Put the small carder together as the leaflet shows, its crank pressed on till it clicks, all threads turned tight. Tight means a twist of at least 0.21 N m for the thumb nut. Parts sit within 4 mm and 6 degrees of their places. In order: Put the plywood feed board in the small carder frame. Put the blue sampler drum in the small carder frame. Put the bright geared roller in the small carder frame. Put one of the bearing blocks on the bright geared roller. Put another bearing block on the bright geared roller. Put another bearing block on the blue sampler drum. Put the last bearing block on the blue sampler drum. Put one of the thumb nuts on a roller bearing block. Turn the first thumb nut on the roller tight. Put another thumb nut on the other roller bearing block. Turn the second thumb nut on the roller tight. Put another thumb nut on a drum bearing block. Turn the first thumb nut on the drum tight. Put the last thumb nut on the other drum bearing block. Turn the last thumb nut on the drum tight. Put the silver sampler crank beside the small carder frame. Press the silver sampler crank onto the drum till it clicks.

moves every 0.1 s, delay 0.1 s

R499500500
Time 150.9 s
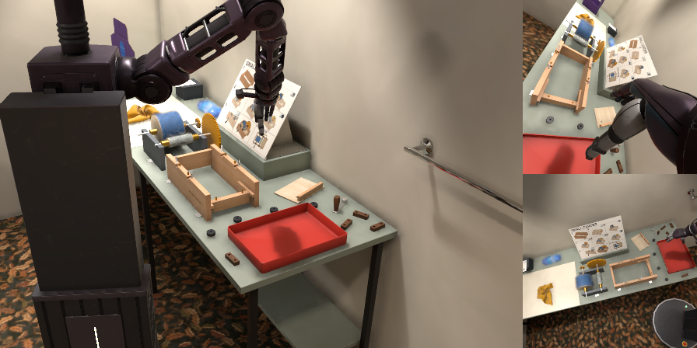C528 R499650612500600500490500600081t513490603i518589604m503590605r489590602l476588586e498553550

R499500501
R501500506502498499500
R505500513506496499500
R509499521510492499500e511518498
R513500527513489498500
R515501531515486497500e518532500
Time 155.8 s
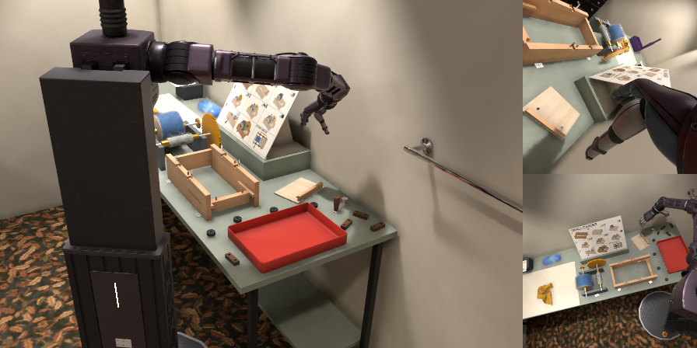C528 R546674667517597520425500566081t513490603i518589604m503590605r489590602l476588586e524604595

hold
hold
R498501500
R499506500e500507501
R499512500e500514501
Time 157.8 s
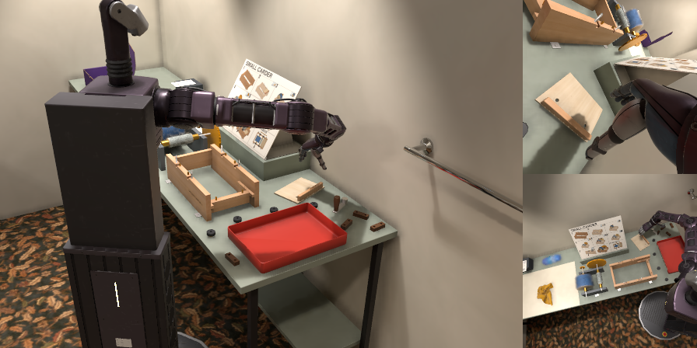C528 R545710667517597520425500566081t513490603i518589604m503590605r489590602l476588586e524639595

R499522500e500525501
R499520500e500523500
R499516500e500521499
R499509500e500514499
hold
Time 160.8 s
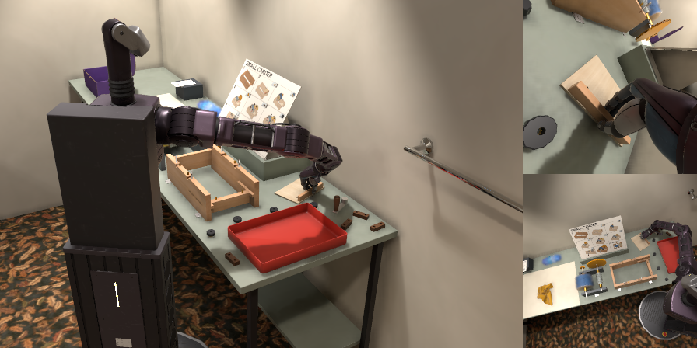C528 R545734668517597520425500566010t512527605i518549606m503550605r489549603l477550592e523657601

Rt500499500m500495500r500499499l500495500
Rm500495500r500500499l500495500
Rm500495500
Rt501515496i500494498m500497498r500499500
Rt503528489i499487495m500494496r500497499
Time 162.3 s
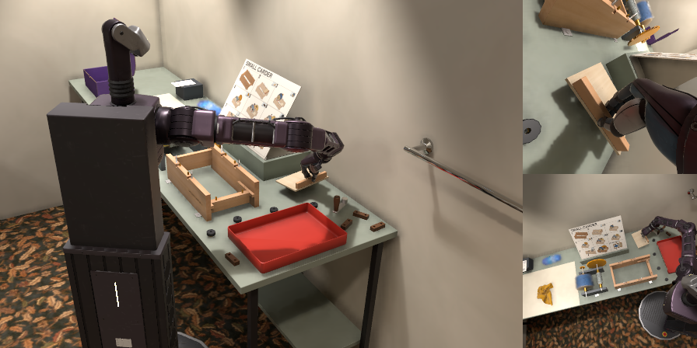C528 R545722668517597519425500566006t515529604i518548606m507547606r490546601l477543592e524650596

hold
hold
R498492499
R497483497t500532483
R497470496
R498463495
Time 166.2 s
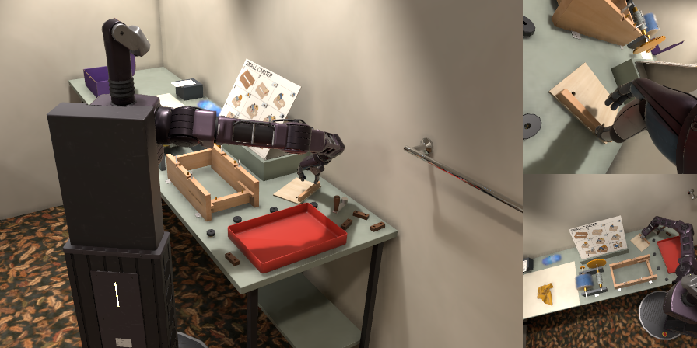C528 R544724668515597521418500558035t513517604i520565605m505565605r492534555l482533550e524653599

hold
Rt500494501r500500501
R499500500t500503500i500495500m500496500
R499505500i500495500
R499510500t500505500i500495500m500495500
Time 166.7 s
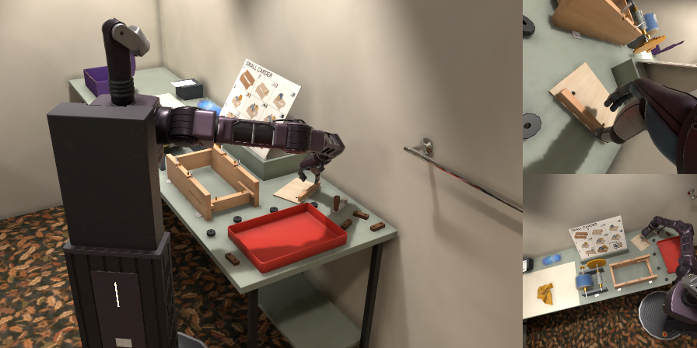C528 R544725668515596521418500558031t513518604i520560605m505561605r492534556l482533551e524653599

R498515500t500504500i500495500m500495500
R498518500t500503500i500495500m500496500
R499517500t500503500i500495500m500495500
R499514500t500504500i500494500m500495500
R499510500i500495500
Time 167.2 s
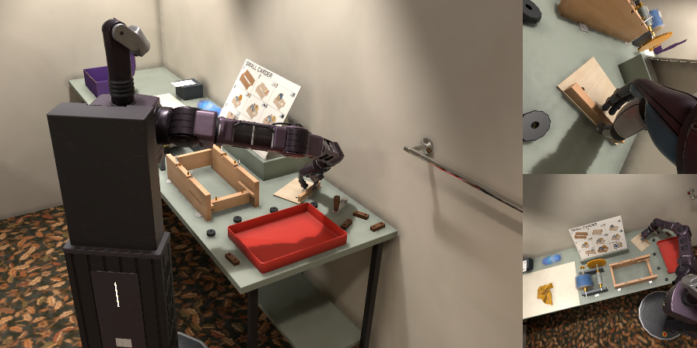C528 R544733668515597521418500558019t513523604i520554606m505555605r492534556l482533551e522658602

R498506500500500500500t500504500i500494500m500495500
Rt500504500i500494500m500495500
Rt500504500i500494500m500495500
Rt500504500i500498499m500495500
Rt500499500m500495500
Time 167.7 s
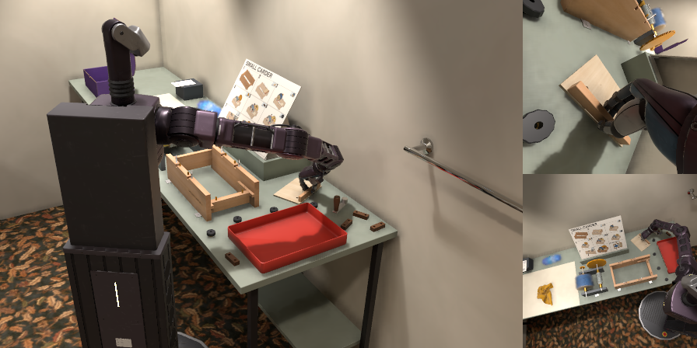C528 R544734668515597521418500558010t513526605i520548606m505548606r492534556l482533551e522659603

Rt500506498i499495498m500498499r500500499l500500499
Rt501517494i498489497m499494496r500500498l500500498
Rt503528488i497486495m499490493r500500497l501500498
R499500500t503529487i497485494m499488493l501500498
Rr500500498l501501498
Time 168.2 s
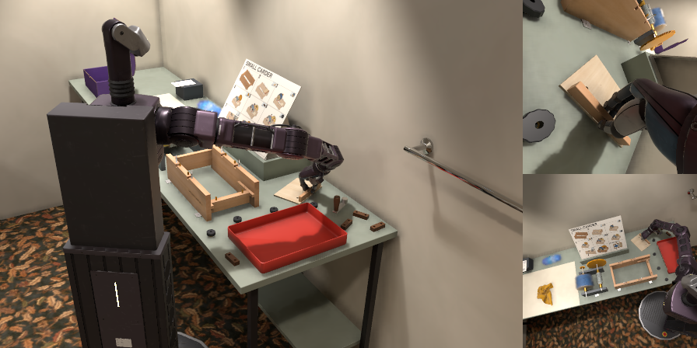C528 R544735668515597521418500558007t513527604i520546606m505546604r492534553l482533549e522659603

Rm500489494r500500498l501500498
R499498500r500500498l500500498
R499495500r500500498l500500498
R499487500
R499476499500500500500t505529487r500500498l500500498
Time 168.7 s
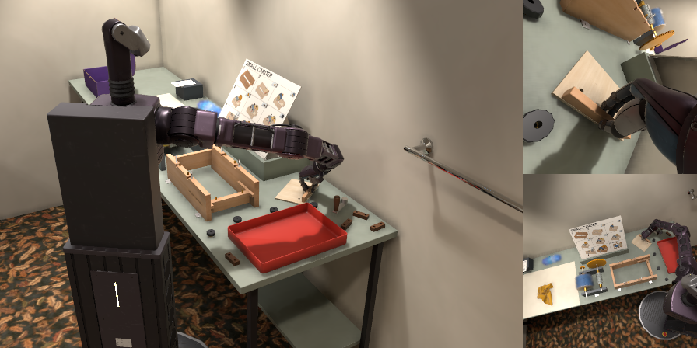C528 R544733668515597521418500558006t512527604i523544605m507547605r492533551l482533546e522658602

R499471499
R498472499t507528487m497486492r500501498l500501498
R498480500
hold
Rt508528487i493486493r500501499l500501499
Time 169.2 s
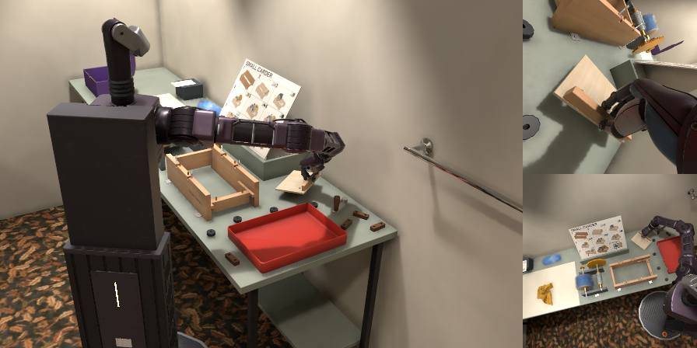C528 R544722668515597521418500558006t512527604i524544605m501547605r492534548l482534544e524652598

R499499500
hold
R498497500t504527488i498482492m503490495r499501499
R496491500
R492483500t498525488i499479490m503494496
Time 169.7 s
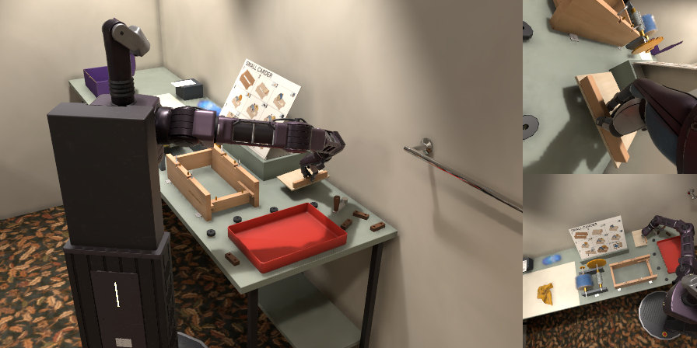C528 R544721668515597521418500558005t518529604i521548607m502544604r491536547l482535543e524651597

R481472498500499501500
R469464497500498502500t497526488m501490495
R458460497500497502500
R452462498500496502500i496482491
R448465499500496502500i496482492m501487493
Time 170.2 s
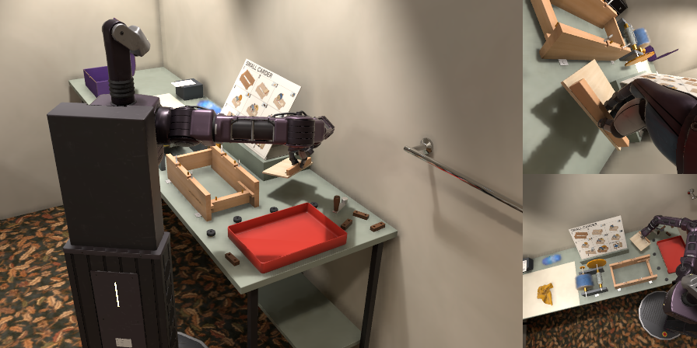C528 R528705667513597522416499555006t513529604i520547606m503548605r491536547l482535543e525642587

R447469499500496502500
R444471501500496503500
R443474503500495503500
R444479506499494503500
R449487507499494503500
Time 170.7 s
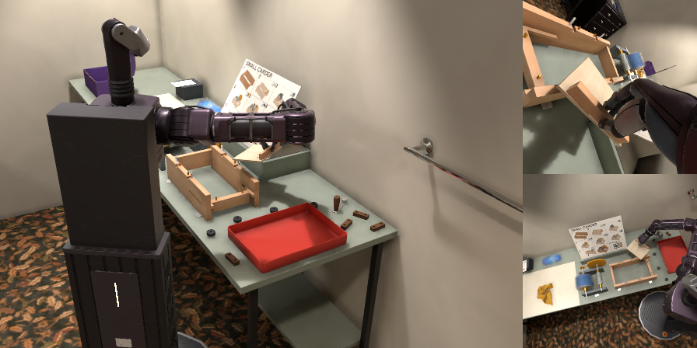C528 R502692667508597522412496548006t512528604i521546606m505548606r491536547l482535543e525638584

R463498507500495503500
R478507506500496503500
R490507503
hold
R498500500
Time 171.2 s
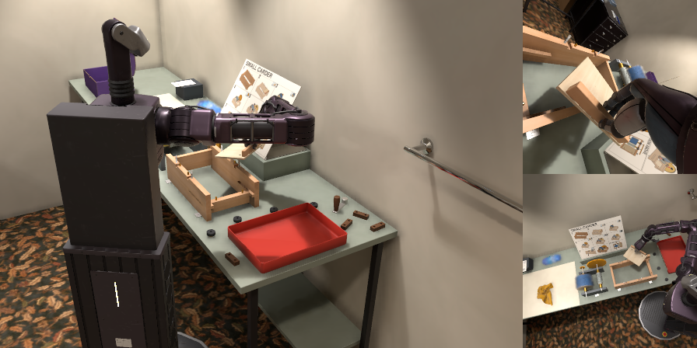C528 R491692670503598522410494543006t512528604i521546606m505548606r491536547l482535543e525641589

hold
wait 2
B500501499
B501505493
B502513481
B504524467
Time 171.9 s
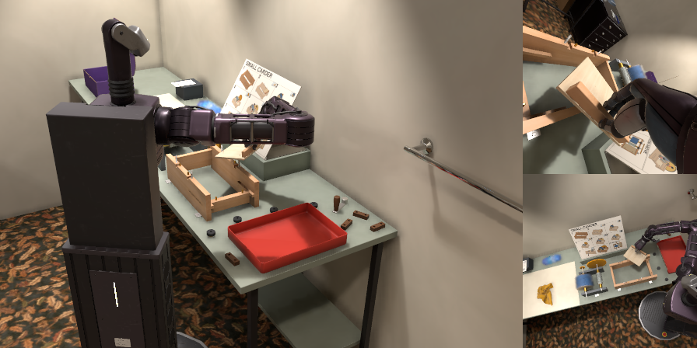C528 R492693668504598522411493545006t512528604i521546606m505548606r491536547l482535543e523642586

B506534454
B508541443
B510547433
B512552427
Rt503526488i495482491m500486491 B512555424
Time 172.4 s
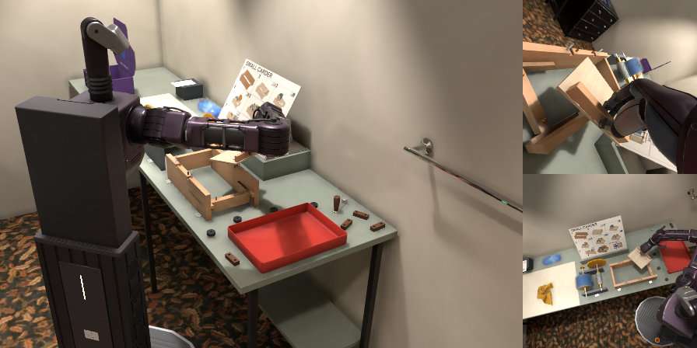C528 R488692655508598521423493563006t512528604i521546606m505548606r491536547l482535543e501642569

B512556422
B512554423
Rm504486491 B512551428
B510546435
B508539445
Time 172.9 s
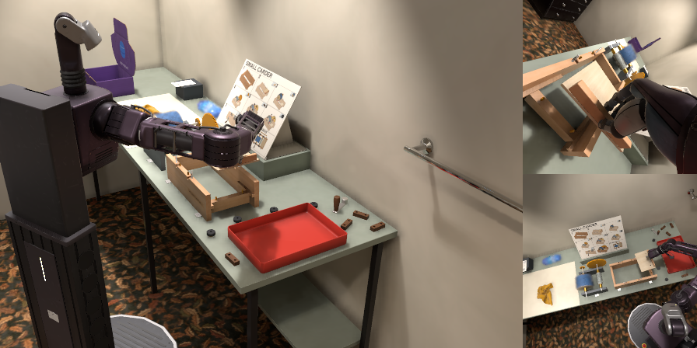C528 R479693641514598517442494581006t513528604i519546606m502546604r491536547l482535543e470642554

Ri497483492m502487493 B506530457
B504522470
B502511484
hold
Rt501527488i496482491
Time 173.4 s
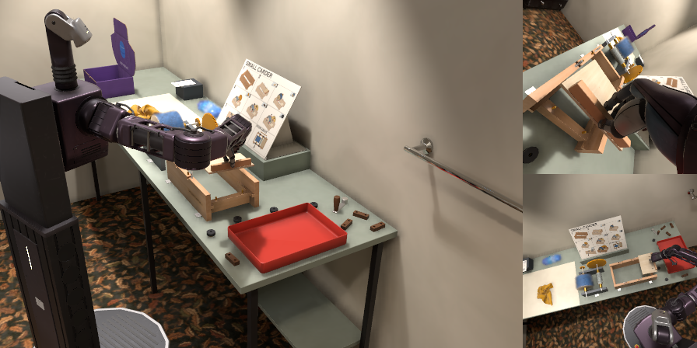C528 R476693636515598516450494587006t513527604i520546606m501546604r491536547l482535543e458641550

hold
hold
R498499501m503486492
R503501495
R506506490
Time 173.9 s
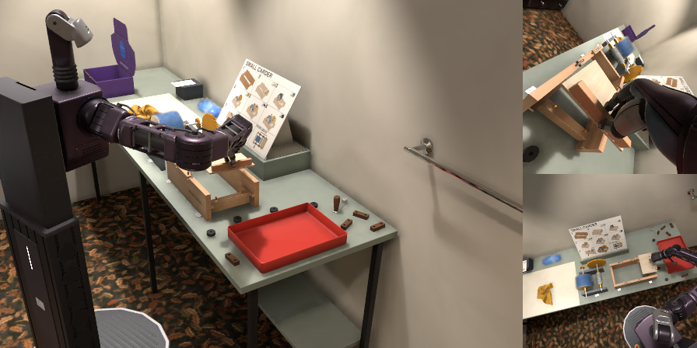C528 R477693636515598516450494586006t512527604i519546606m503546604r491536547l482535543e458641550

R502520497t501527488i497483492m502487493
R496532508500499499500
R494532511
R496522507i495482491m503485491
R498511502
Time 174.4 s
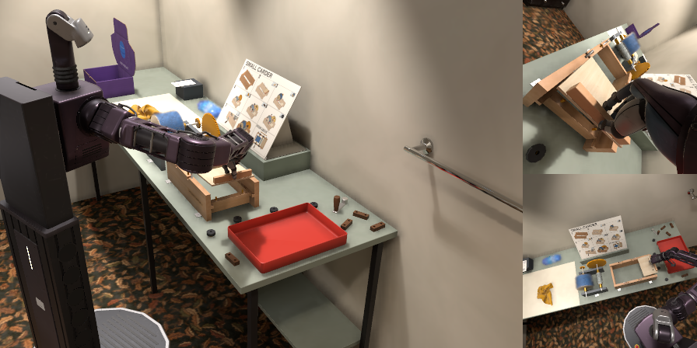C528 R477705637515597516449494586006t511527604i521544605m502546604r491536547l482535543e460645553

Rm502486492
Ri497485492m499491495
Rt505528488i498486493m498493496
hold
R499499501500501501500t510527488m498487494
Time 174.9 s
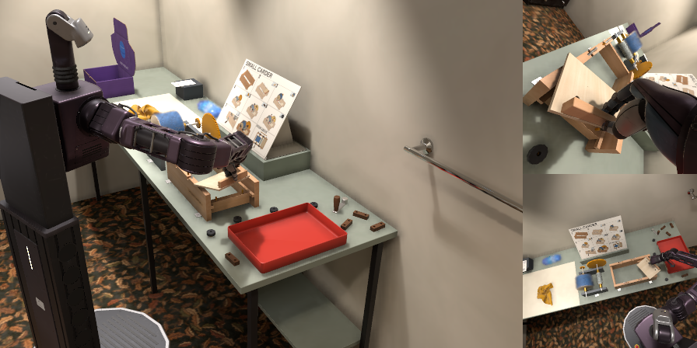C528 R476706637516597516449494586005t506528603i520542604m507549605r491536547l482535543e460645553

R499500500501502501500
R499501499502504501500t512526489i496486493m498485493
R499502498503506501500
R499503499503508502500
R499503499504508502500t511527488i497486493m496488494
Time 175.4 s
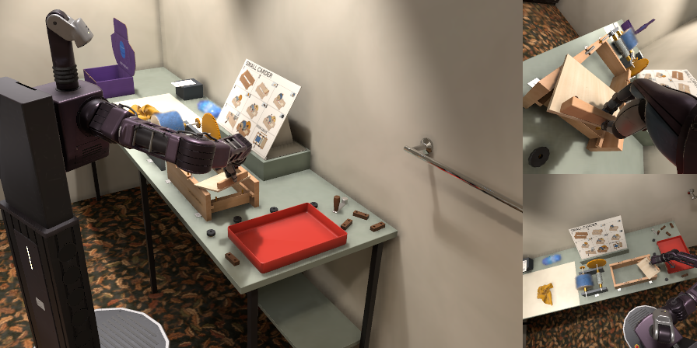C528 R476707636515597518456490589005t508528604i519544605m509548605r491536547l482535543e459644551

R499503499504508502500
R499503498504507502500t512527488m496487494
R499503499504508502500m497486493
R500502499504508501500t512527487i496484492
R499504499503507501500
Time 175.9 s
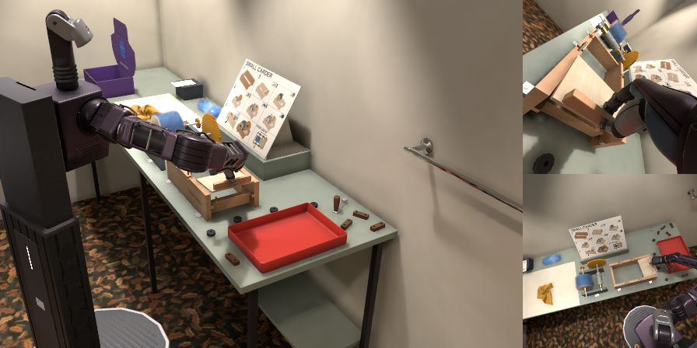C528 R477708635514596523470482594006t511528604i520545605m509548605r491536547l482535543e457642549

R499507499503506502500
R499511500502504501500
R500516500
R500518501500501500500
R499516501
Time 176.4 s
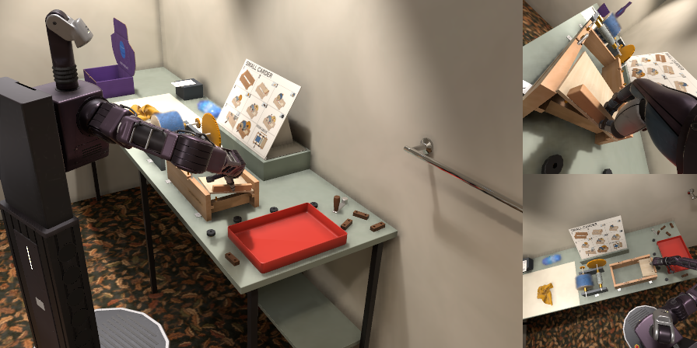C528 R477715635514596525475479595006t512527604i519545605m508547605r491536547l482535543e458643550

R498512501t510528487i497484492m496487492
hold
R499510501t504527488i497486493m496488494
hold
hold
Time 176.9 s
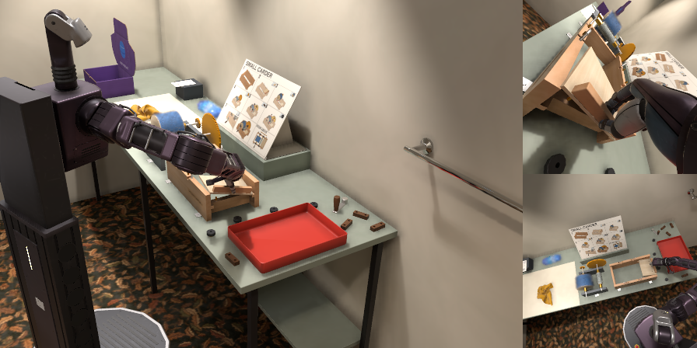C528 R477715635515595526476478595006t512528604i523544605m507548605r491536547l482535543e458644550

R497510501499498497500i494488495
R496511501500497493500
R496511502500497491500
R498511503500497491500i497486494
R498511504500497491500
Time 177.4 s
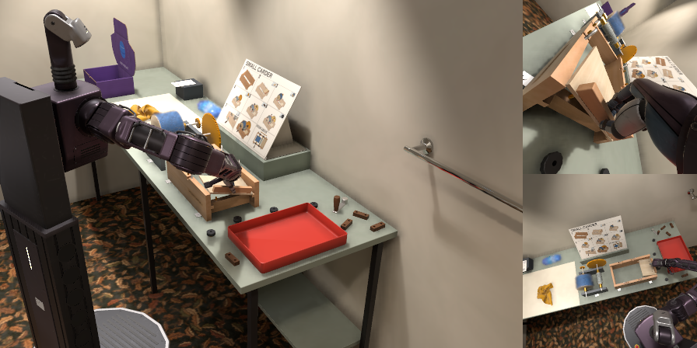C528 R476715635525593528471480594006t510528604i518545605m505548605r491536547l482535543e457643549

R498511505500497491500
R499510505500497490500
R500510505500497490500
R499511506500498492500
R499512506500499496500e502507504
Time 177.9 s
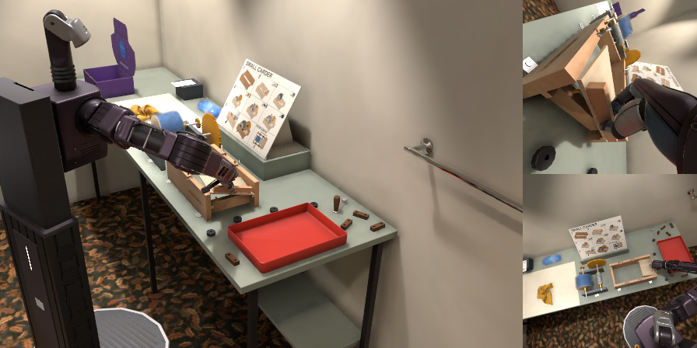C528 R476716635538587531464483592006t510526604i515544605m505546604r491536547l482535543e457643549

R499514506
R499515504
R500517504
R500519504
R500521504
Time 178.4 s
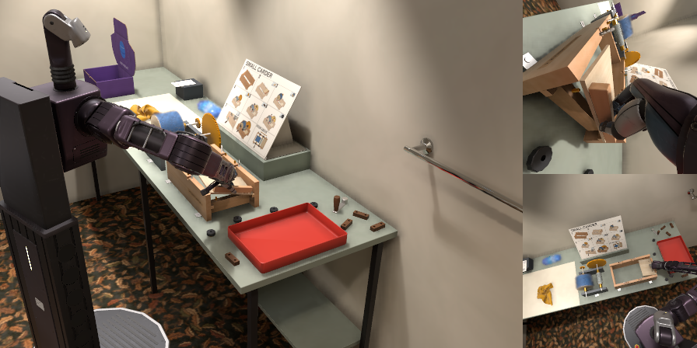C528 R476716636540586533464482591006t510525604i515543604m505545604r491536547l482535543e457644549

hold
hold
R500519503
R500517503
R500513503
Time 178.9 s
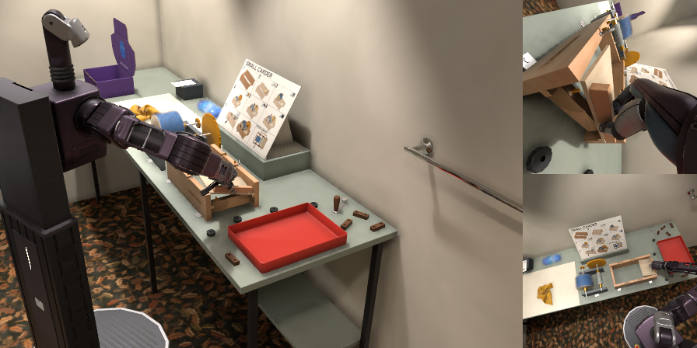C528 R476716636540586533463482591006t509525604i515543604m505544604r491536547l482535543e457644549

R500508503
R500503503
R500498504
R499492504
R499487503
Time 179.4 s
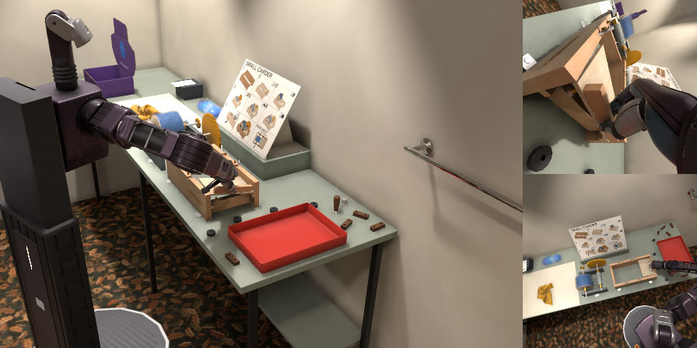C528 R477715637538587531464484592007t509526604i515544605m505546605r491536547l482535543e457643549

R498484501i501486493m499488493
R497485501
R498486501
R499488501
R499491501
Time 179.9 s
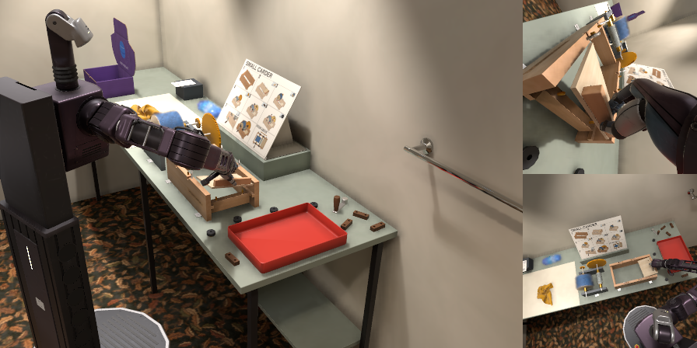C528 R477708636539587531464484592006t509527604i519543605m507547605r491536547l482535543e456639547

R498494502
Rt508528488m497486492
hold
hold
hold
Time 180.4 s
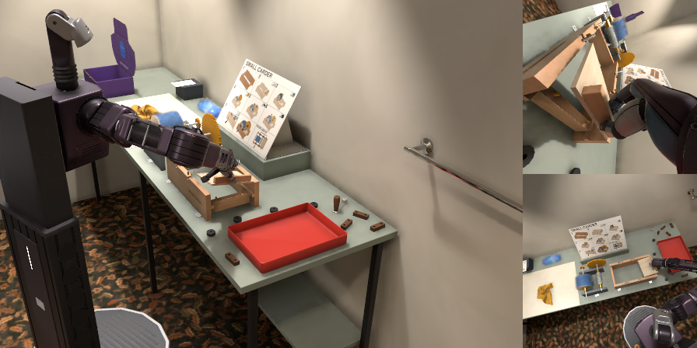C528 R476706636539587531464484592006t510526604i519543605m507547605r491536547l482535543e455638547

hold
R498501502t509528488i497486493
hold
hold
R498500501
hold
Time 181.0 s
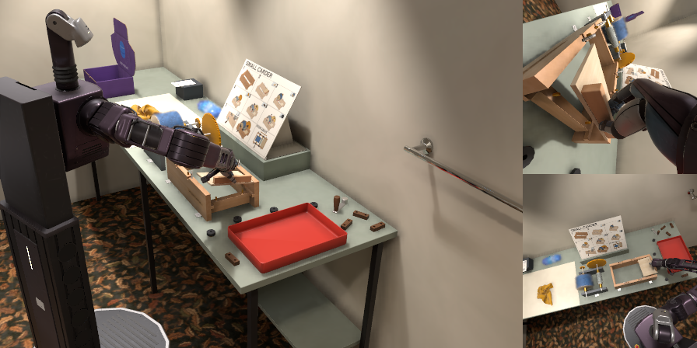C528 R476707637539587531464484592007t511526604i519543605m507547605r491536547l482535543e455638547

hold
R499499501500498500500t508525490m497488493
R499498501500496500500t508523491i497487494
R499497500499493499500t508522492i497488494m499489493
R499496500500491499500t505521493i497488495m503490495
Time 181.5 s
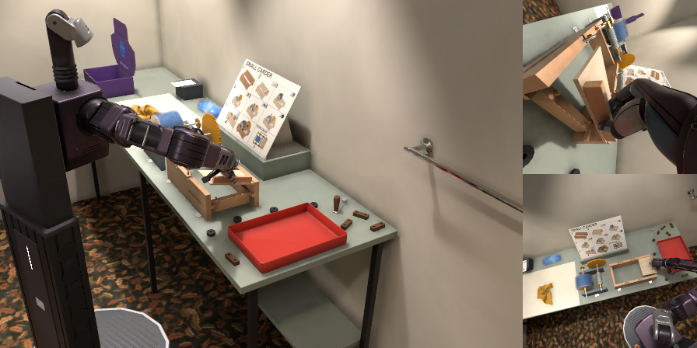C528 R476706636537587532460484590007t514525605i519544605m501546604r491536547l482535543e455638547

R499495501500492500500t502520493i498488495m503493496
R499496502501494500500t499519494m500496498
R499498502500496500500t498518494m499497498
R499499501t497518494
hold
